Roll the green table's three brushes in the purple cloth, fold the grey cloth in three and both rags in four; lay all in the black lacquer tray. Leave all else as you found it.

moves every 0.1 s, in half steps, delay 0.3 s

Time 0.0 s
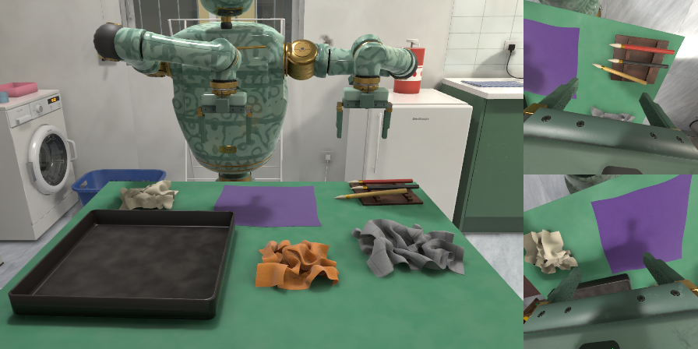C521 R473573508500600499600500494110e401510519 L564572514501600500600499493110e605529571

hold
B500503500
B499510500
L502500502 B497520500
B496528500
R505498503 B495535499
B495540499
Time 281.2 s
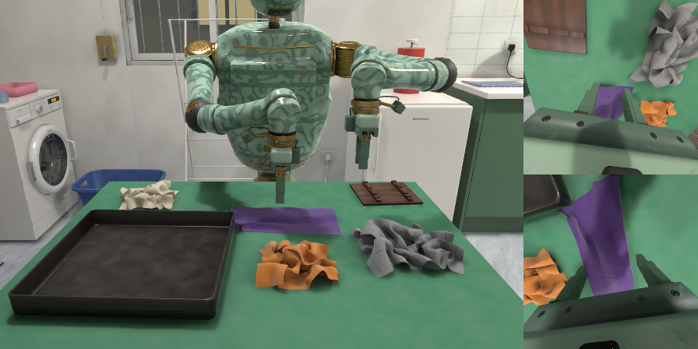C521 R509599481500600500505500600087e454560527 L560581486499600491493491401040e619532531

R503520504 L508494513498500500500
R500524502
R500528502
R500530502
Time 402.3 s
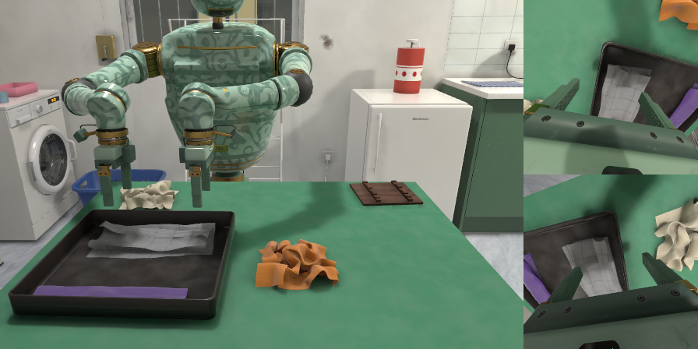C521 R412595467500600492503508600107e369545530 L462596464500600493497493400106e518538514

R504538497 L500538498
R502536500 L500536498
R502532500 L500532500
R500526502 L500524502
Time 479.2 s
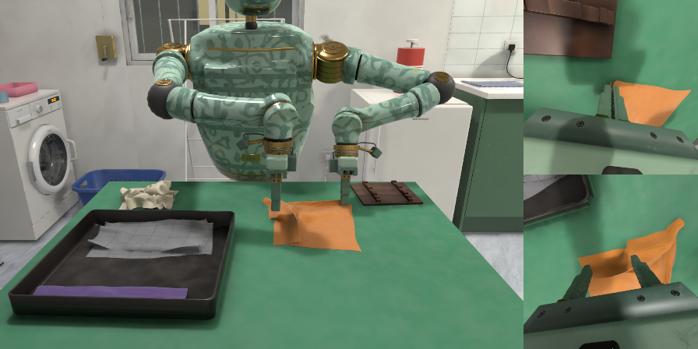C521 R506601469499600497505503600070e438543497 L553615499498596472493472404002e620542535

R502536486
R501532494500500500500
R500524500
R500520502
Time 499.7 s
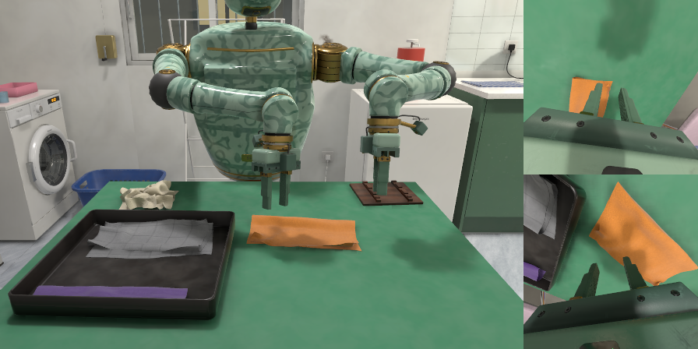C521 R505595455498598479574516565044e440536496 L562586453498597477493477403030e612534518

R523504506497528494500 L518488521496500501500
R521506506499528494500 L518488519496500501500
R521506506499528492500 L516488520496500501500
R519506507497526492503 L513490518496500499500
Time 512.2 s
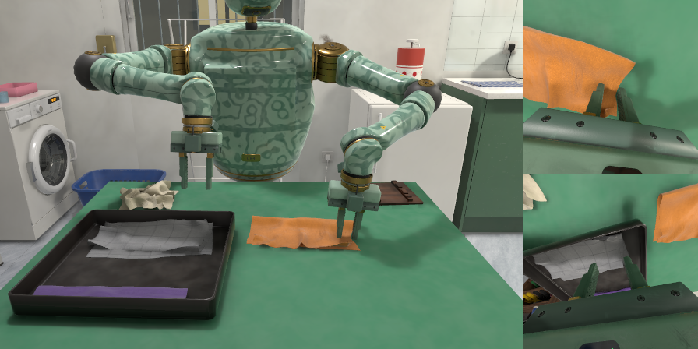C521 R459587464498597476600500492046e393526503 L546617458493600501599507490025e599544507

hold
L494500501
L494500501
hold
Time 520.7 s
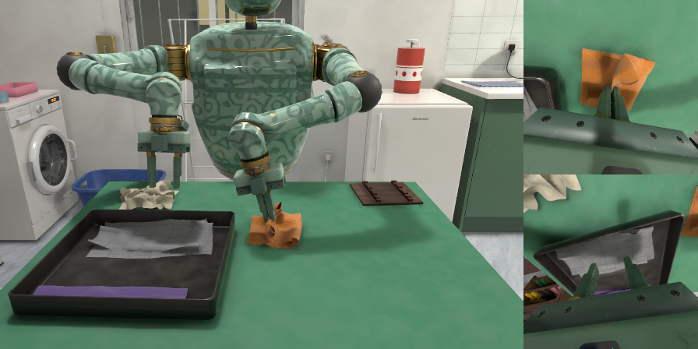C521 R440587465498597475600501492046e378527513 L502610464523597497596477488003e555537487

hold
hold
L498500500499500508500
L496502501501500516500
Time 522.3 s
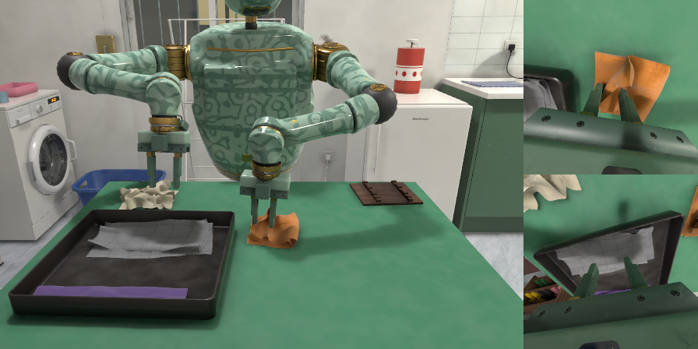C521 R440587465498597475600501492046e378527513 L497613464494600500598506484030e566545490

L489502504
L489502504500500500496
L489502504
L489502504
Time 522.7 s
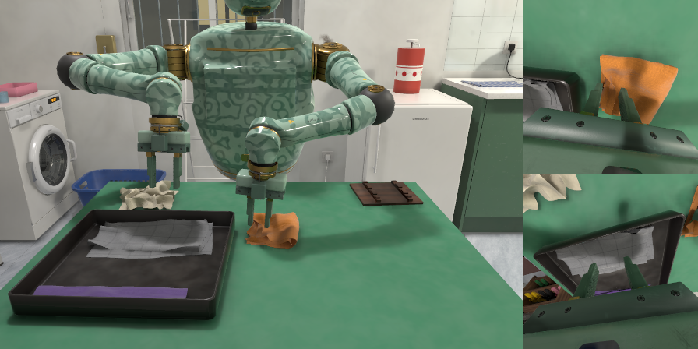C521 R440587465498597475600501492046e378527513 L495613465493600501598507482030e565545490

L489502504
L489500506500500500495
L489500506
L490500504500500500497
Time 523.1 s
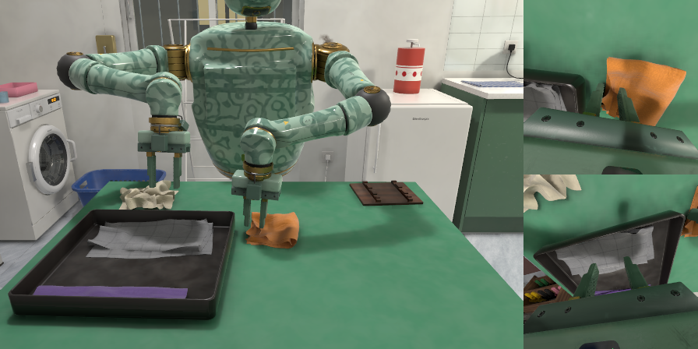C521 R440587465498597475600501492046e378527513 L492614466493600501598507482026e562546490

L492500503
L494500503
hold
L498498502
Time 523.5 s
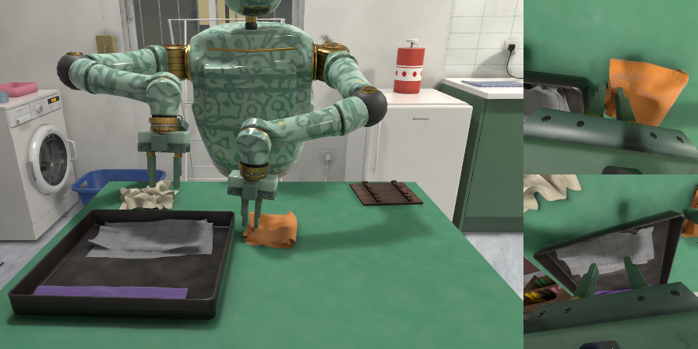C521 R440587465498597475600501492046e378527513 L490614467493600501598507482018e560546489

hold
hold
L502484500499498496500
L502470502499494492500
L502460502499492492500
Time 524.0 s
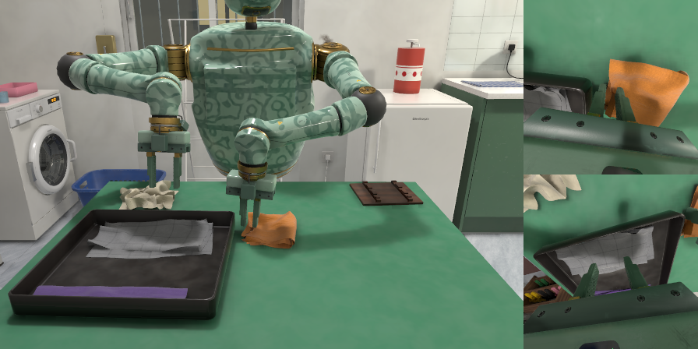C521 R440587465498597475600501492046e378527513 L489614467493600501598507482018e560546489

L504452501499494492503
L515444503
L529440505
L550434507
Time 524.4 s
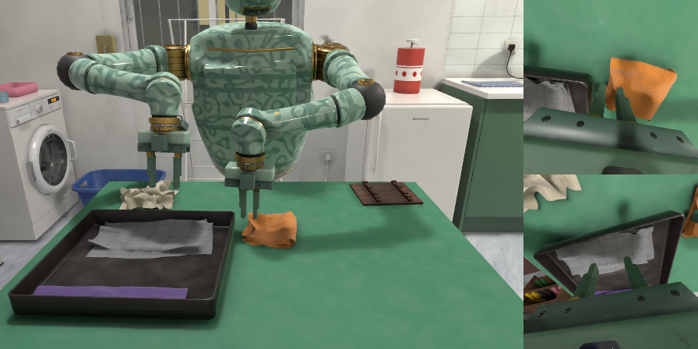C521 R440587465498597475600501492046e378527513 L490607467498600500599502487018e559541488

L565432511502500500504
L571438514
L576448515502498498503
L580460516
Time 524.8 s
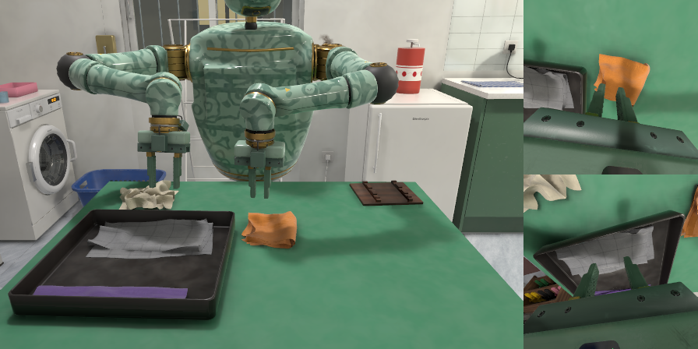C521 R440587465498597475600501492046e378527513 L498593468499600499599501487025e565532488

L582468518
L591472521
L598474523500500500505
L604476524e586500564
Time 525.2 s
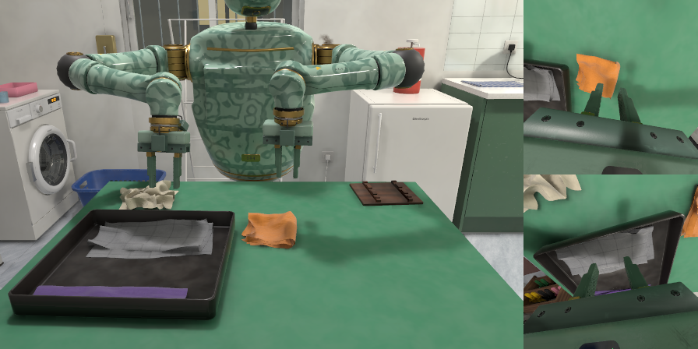C521 R440588465498597475600500492046e378527513 L514583471500600500599500488028e580524493

L606478526
L604482526
L600482525502500498505
L594484524
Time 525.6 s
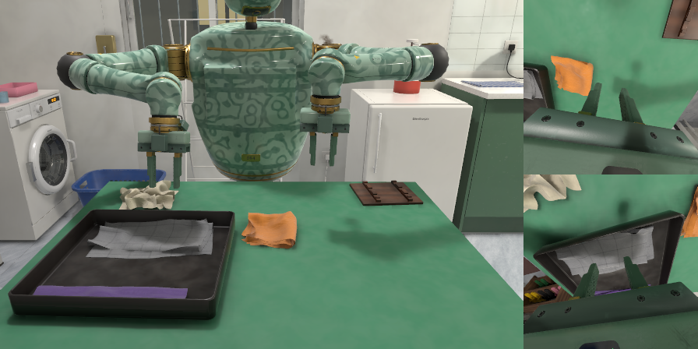C521 R440587465498597475600500492046e378527513 L536577476499600499599501488033e599522505

L581486522
L566488517502500500500
L551492511
R498500500 L530496507
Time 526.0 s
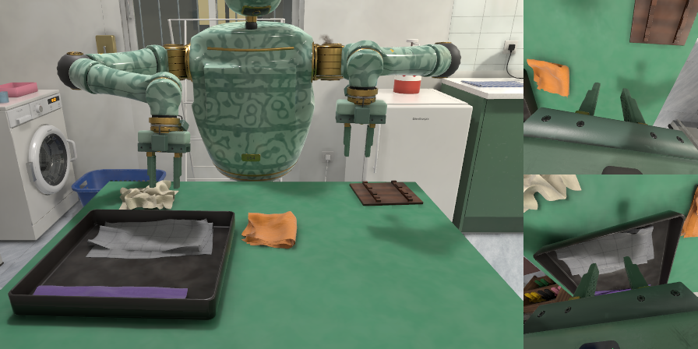C521 R440587465498597475600501492046e378527513 L557574481500600499599500488038e614522521

L509498505500500498503
L500500502
hold
hold
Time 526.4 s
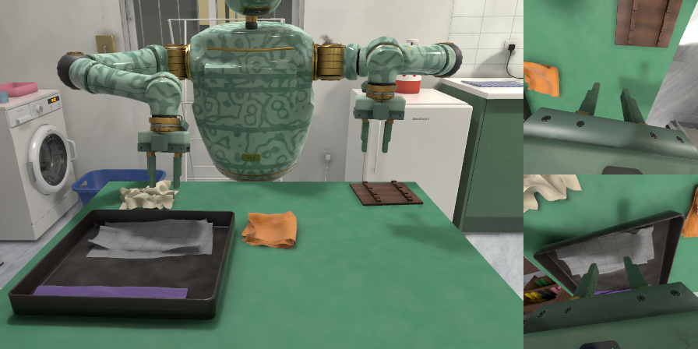C521 R440587465498597475600501492046e378527513 L565572484500600500599500488038e620523531

hold
R520498500502500498500
R542496499500502498500
R556494496
R566492496500504500500
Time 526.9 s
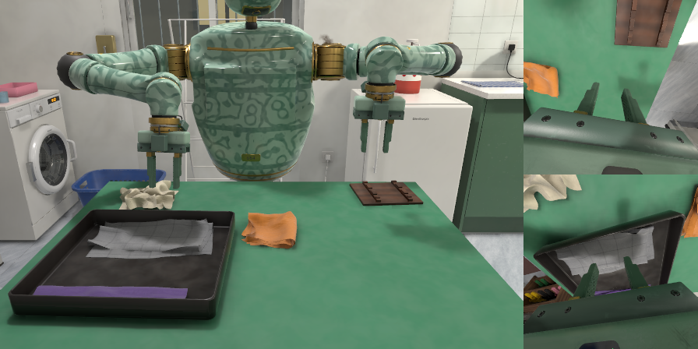C521 R440588465498597475600501492046e378527513 L565572484500600500599500488041e620523531

R572492495
R576492495500504498500
R580494494500504498500
R582494494498504498500
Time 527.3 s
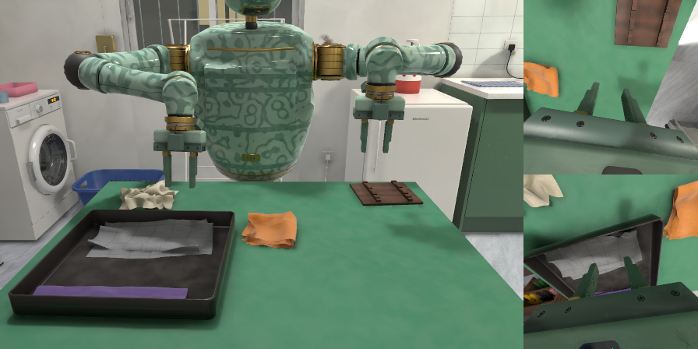C521 R451587465498597476600500490046e387525507 L565572484500600500599500488041e620523531

R579494496e569502476
R577496497500504500500
R574502495
R576506495498502498500
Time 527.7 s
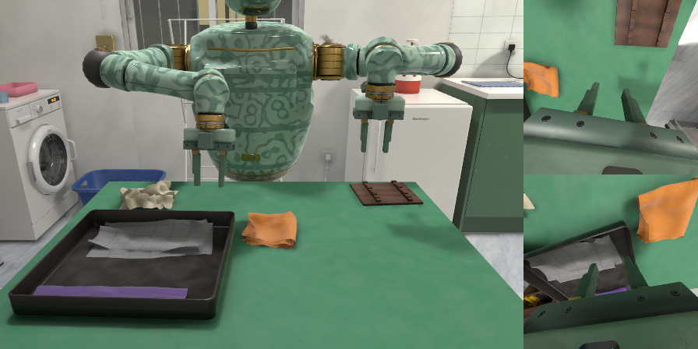C521 R469586463498597476599499487046e402523499 L565572484500600500599500488041e620523531

R579512496498502498500
R581518496
R576524495500502498500
R572528495498502498500
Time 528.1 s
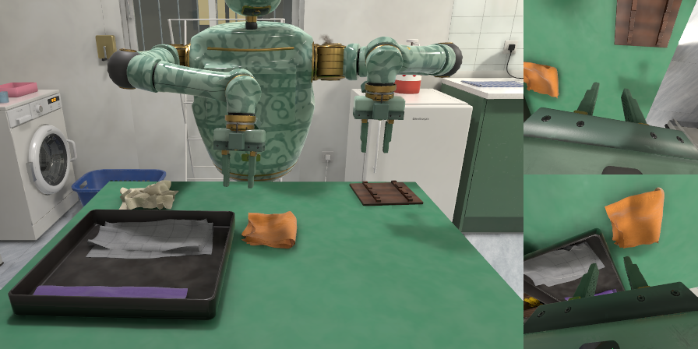C521 R486586462497597476599499485046e418524495 L565572484500600500599500488041e620523531

R562530497498502500500
R552530497
R542536497
R532538496
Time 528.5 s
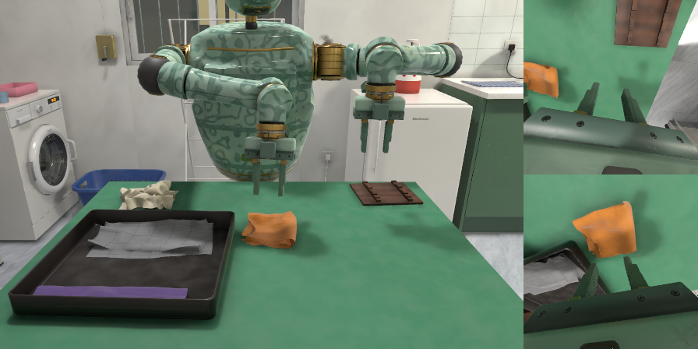C521 R503591461497597476599499483046e436528495 L565572484500600500599500488041e620523531

R524538498
R518534499
R508520501
R502506502
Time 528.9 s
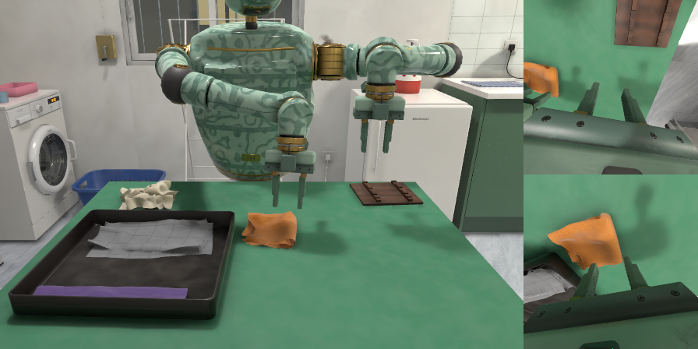C521 R513599460496597477598500482046e448534497 L565572484500600500599500488041e620523531

hold
hold
hold
R500516500
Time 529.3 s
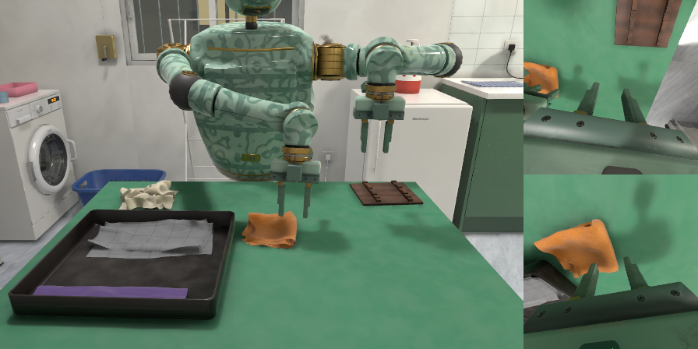C521 R516604460496597476598499482046e451537498 L565572484500600500599500488041e620523531

R500532502
R500536502500498500500
R500534502
R500526502
R500518502
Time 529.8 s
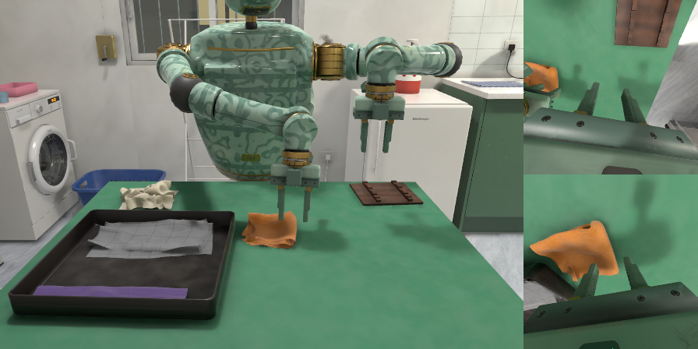C521 R516607460496597476598499482046e451539499 L565572484500600500599500488041e620523531

R500514502
R500510502
R498506500
R498504500
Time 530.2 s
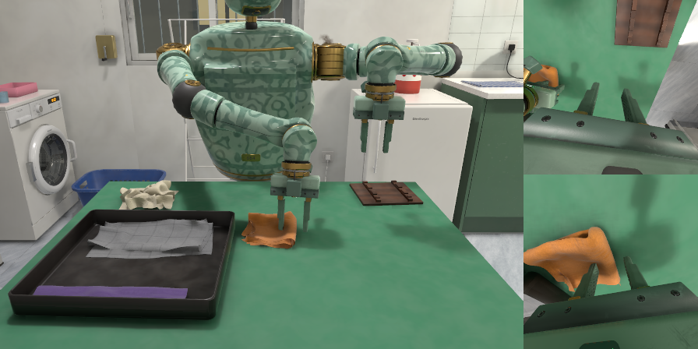C521 R516613460497597476599499483046e452543500 L565572484500600500599500488041e620523531

hold
hold
R500500500500500498493
hold
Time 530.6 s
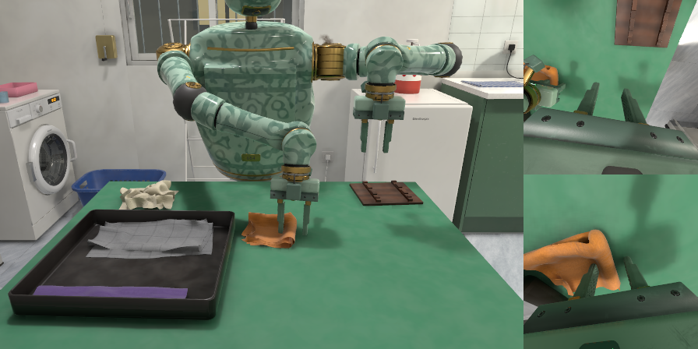C521 R516615460497597476599499483046e452544500 L565572484500600500599500488041e620523531

hold
hold
R498500500500500500495
R496500501
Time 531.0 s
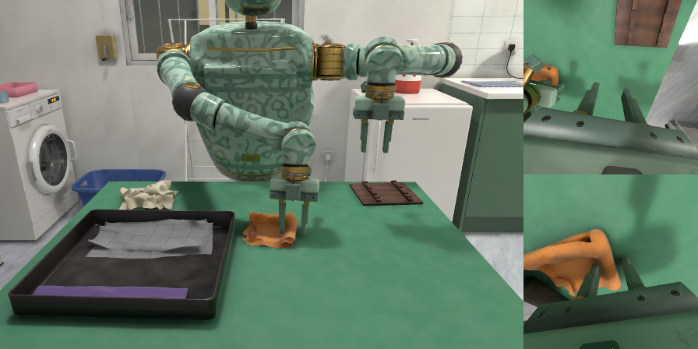C521 R516615460497597476599499483039e452544500 L565572484500600500599500488041e620523531

R494502501500500500494
R492502501
R492500503500500500495
R490500502
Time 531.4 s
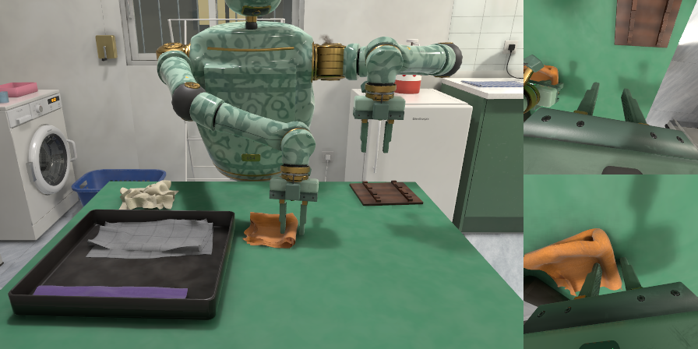C521 R515615460497597476599499483028e452544500 L565572484500600500599500488041e620523531

R490502502500500500494
R490502502
R490502502500500500494
R490502502
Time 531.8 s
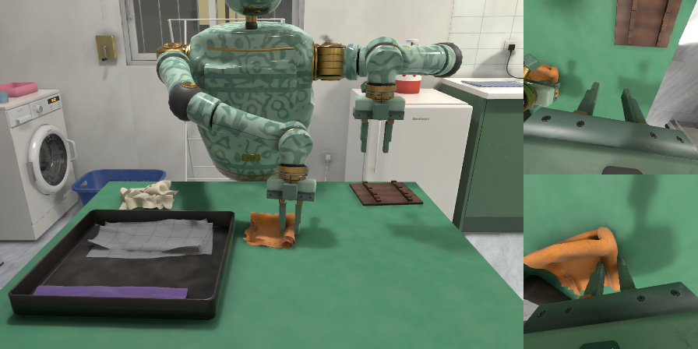C521 R513615460497597476599499483017e450544499 L565572484500600500599500488041e620523531

R490502502500500500495
R490502502
R492502501500500502495
R492502501
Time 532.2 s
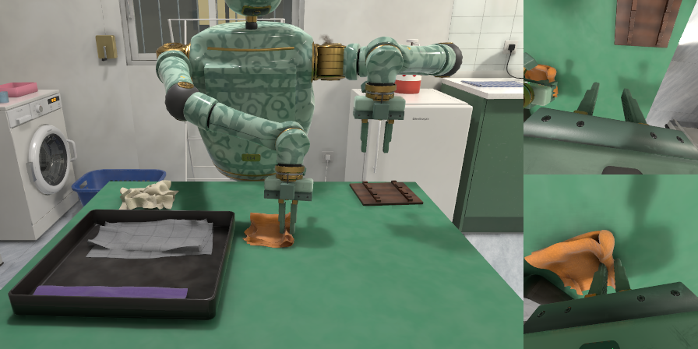C521 R512615461498597476599498483011e448544499 L565572484500600500599500488041e620523531

R492502501500500500495
R494500501500500500495
R494500499
hold
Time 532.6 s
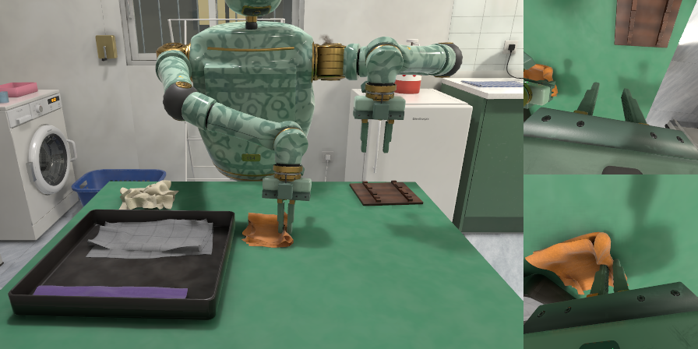C521 R511615461497597476599499483008e447544498 L566572484500600500599500488041e620523531

R498502500
hold
hold
R496488501
R492474501
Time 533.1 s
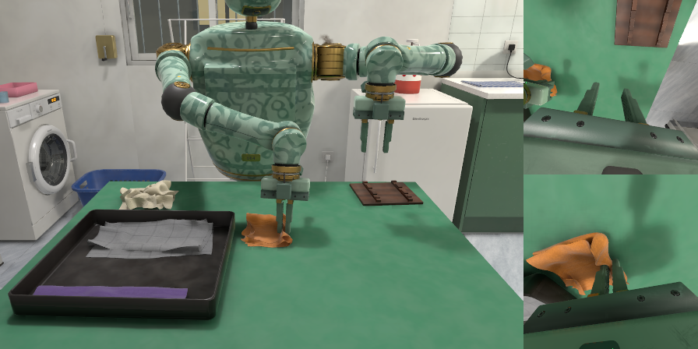C521 R510615461497597476599498483008e446544498 L565572484500600500599500488041e620523531

R490464502
R490460502
R488460502
R486460500500500500490
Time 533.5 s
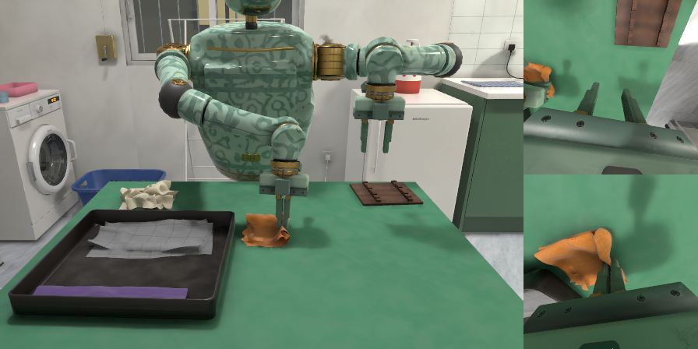C521 R509612461497597476599499483003e444542498 L565572484500600500599500488041e620523531

R484462501
R482462503
R482462503
R482462501
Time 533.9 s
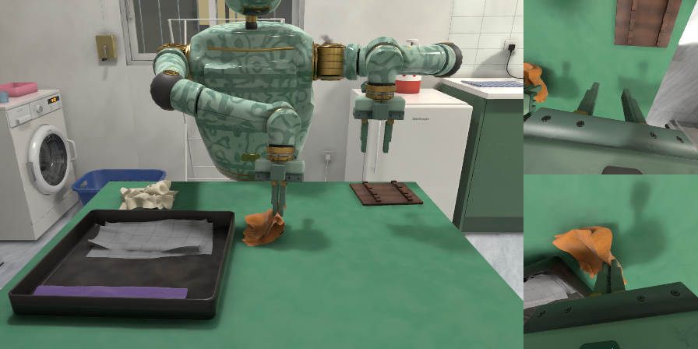C521 R506603461498597476599498483003e440537496 L565572484500600500599500488041e620523531

R482464499
R484464499502498498500
R483464495499498496500
R483466493499498494500
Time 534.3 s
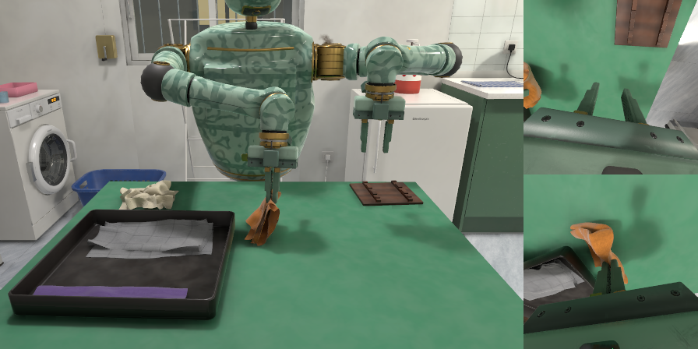C521 R502595461498597476599498483003e435531495 L565572484500600500599500488041e620523531

R484472489501498492500
R485478486501498492500
R487484482499498494500
R487490474499498494500
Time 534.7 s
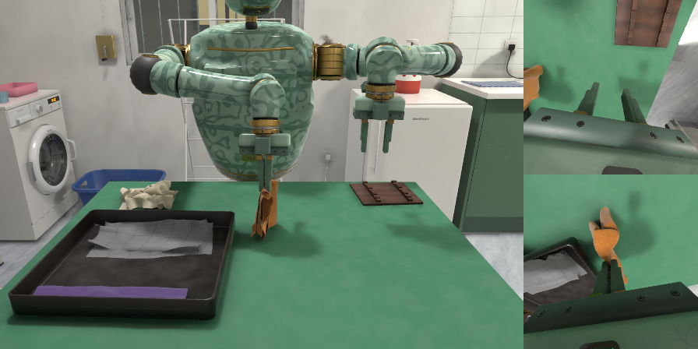C521 R499587460502597475599494485003e430527494 L565572484500600500599500488041e620523531

R490492465499498492500
R488492455499498492500
R487494451499500492500
R489494451499500492500
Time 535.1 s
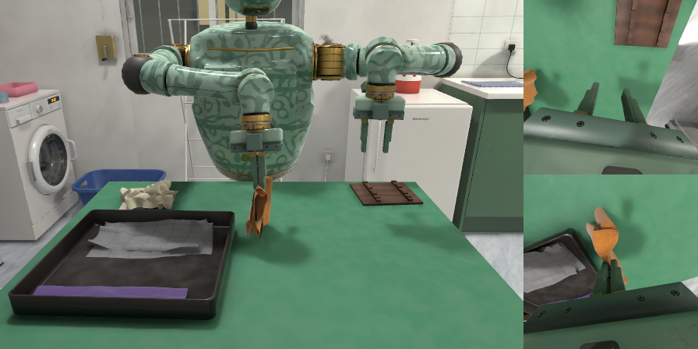C521 R496584455507597475599489487003e425527495 L565572484500600500599500488041e620523531

R489496451499498494500
R489496451499500494500
R490498453499500492500
R488500455499500492500
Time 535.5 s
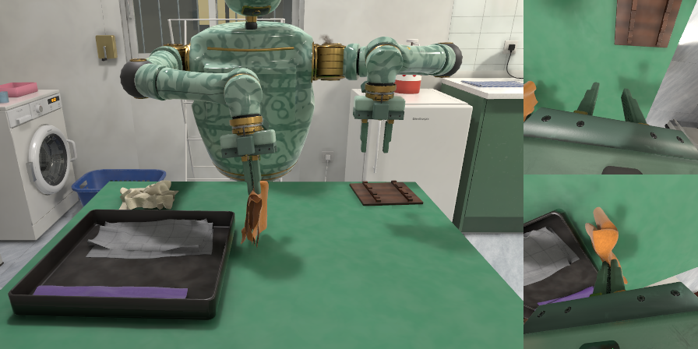C521 R493583444513596475598484488003e424529495 L565572484500600500599500488041e620523531

R488500453497500494500
R489500451497500494500
R490502453499500492500
R490502455499500492500
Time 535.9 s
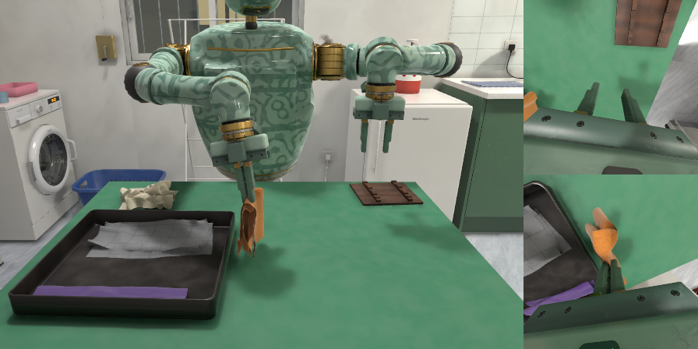C521 R491583433518595475597479488003e426532495 L565572484500600500599500488041e620523531

R489500459497500494500
R491500463497500496500
R494500468499500496500
R496500476
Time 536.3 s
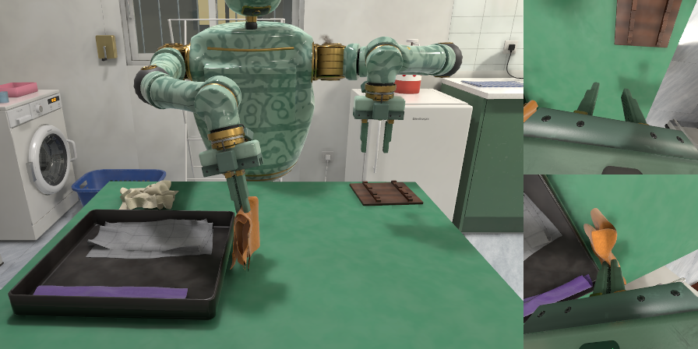C521 R488583423522594475596474488003e431533495 L565572484500600500599500488041e620523531

R496500489498502498500
hold
hold
hold
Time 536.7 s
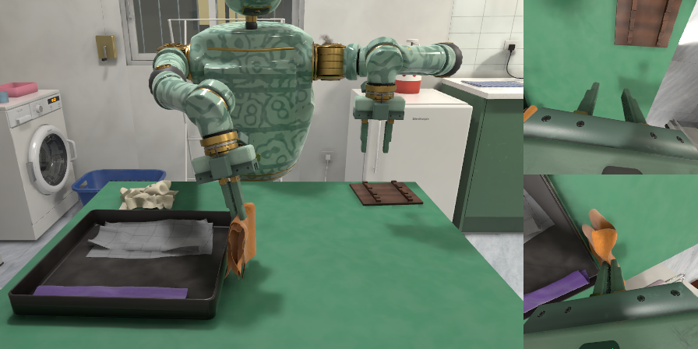C521 R487584417525594475595472488003e440533496 L565572484500600500599500488041e620523531

hold
hold
hold
hold
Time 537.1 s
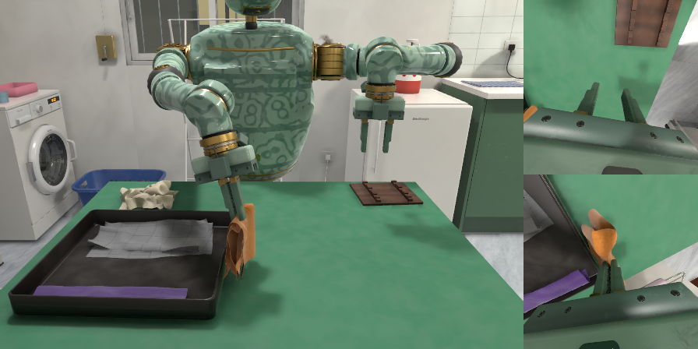C521 R487584417525593474595471488003e439533495 L565572484500600500599500488041e620523531

hold
hold
hold
hold
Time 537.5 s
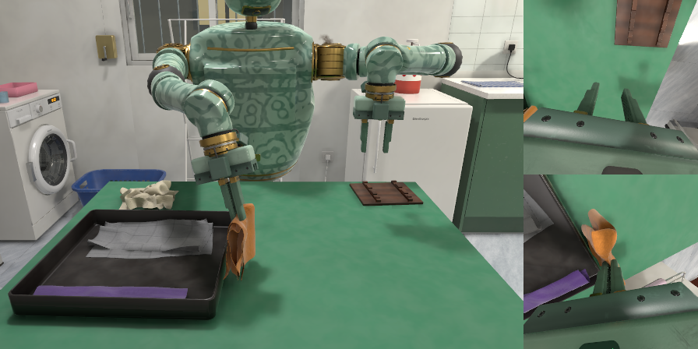C521 R487584417525593474595471488003e439533495 L565572484500600500599500488041e620523531

hold
hold
hold
R486502502500498498500
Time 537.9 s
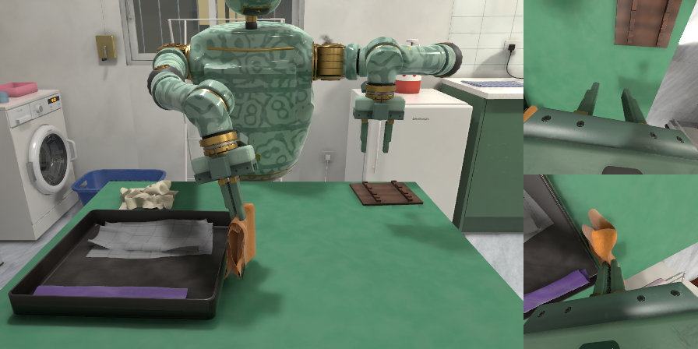C521 R487584417525593474595471488003e439533495 L565572484500600500599500488041e620523531

R470506503499498496500
R460510503501498494500
R456510504501498492500
R456510504501498492500
R456512504501498492500
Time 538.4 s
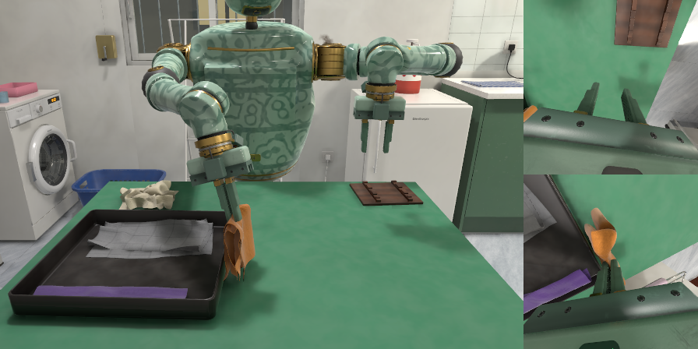C521 R484585417526593473595470488003e434534495 L566572484500600500599500488041e620523531

R460514503501498492500
R464518504499498492500e456512506
R470518503499498492500
R470518503500498490500
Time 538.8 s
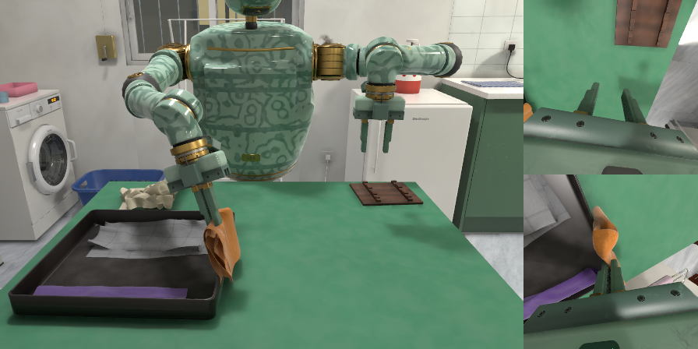C521 R474587417532591474593465490003e422538496 L565572484500600500599500488041e620523531

R472520503501498492500
R472522503501500494500
R474522503
R474522503
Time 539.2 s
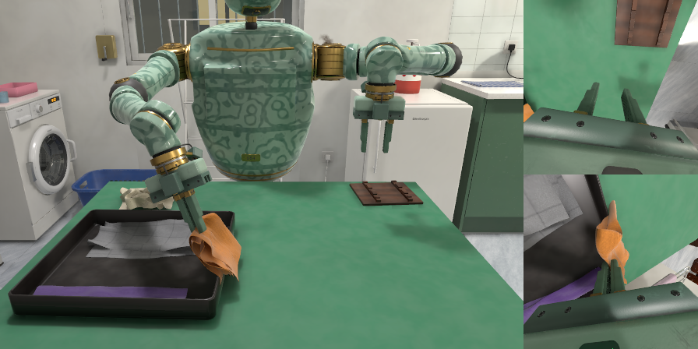C521 R467591418538589474591459491003e414542497 L565572484500600500599500488041e620523531

R476520502
R478522504
R478522504
R480520501
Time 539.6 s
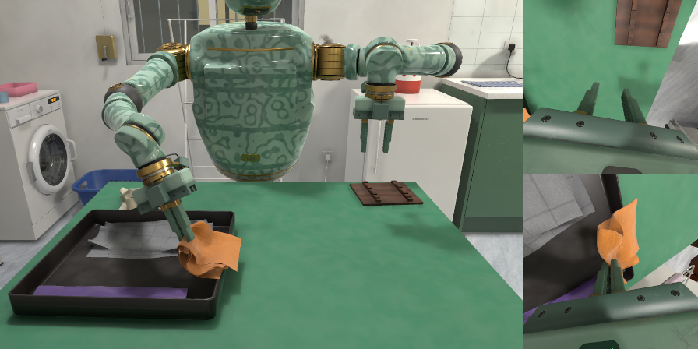C521 R461596418540588475590456491003e410545499 L565572484500600500599500488041e620523531

R480520501
R480520503
R478518504
R480518501
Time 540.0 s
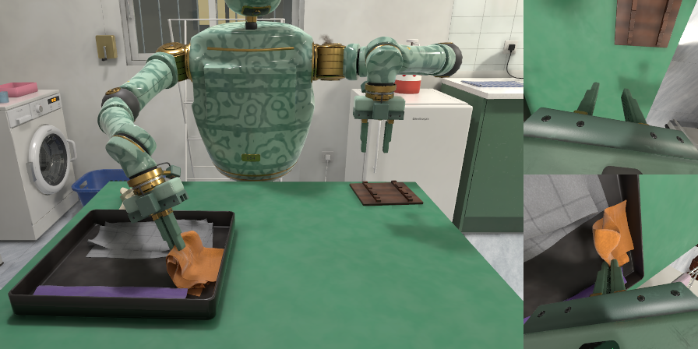C521 R456601418540588474590457491003e408548500 L565572484500600500599500488041e620523531

R482516503
R484514503
R484514501
R484514503
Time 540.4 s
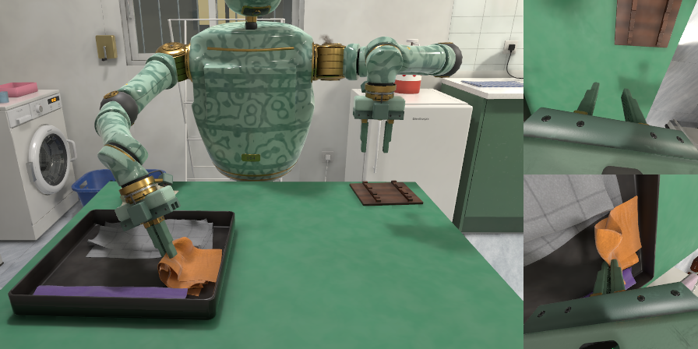C521 R451606419540588474590457491003e406550501 L565572484500600500599500488041e620523531

R484512503
R484510503
R488508502
R492506501
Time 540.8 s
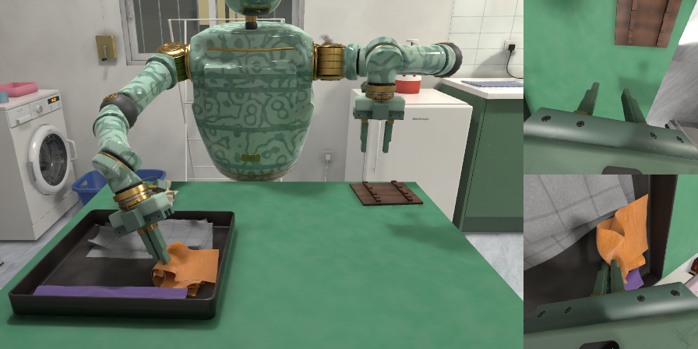C521 R448609419540588474590457491003e405552502 L565572484500600500599500488041e620523531

R496504501
R498502500
hold
hold
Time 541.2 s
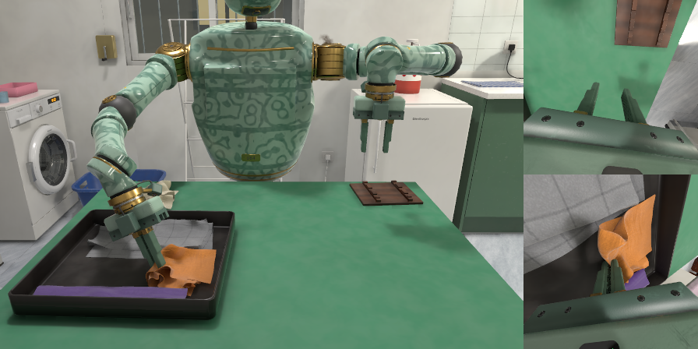C521 R445611419540588474590456491003e404553503 L565572484500600500599500488041e620523531

R502500502500498500510
R504498501500498500511
R506496499
R508494499498500500508
hold
